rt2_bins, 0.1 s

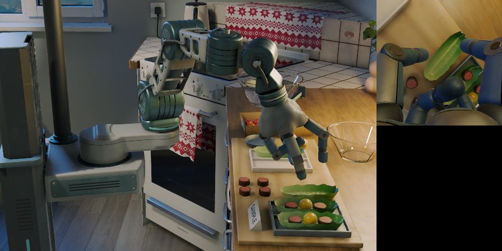R 467 -433 86, 35 -6 -93, -18 -98 0, 57, tips 0 -37 158, 58 0 157, 0 39 157, 23 0 98. Base. Camera 14 -1456 566, 19 92 -33, 98 -20 0

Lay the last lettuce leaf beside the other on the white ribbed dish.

0 128 128 128 128 128 128 164 128 128 128 128 128 128 128 128 128 128 128 128 128 128 128
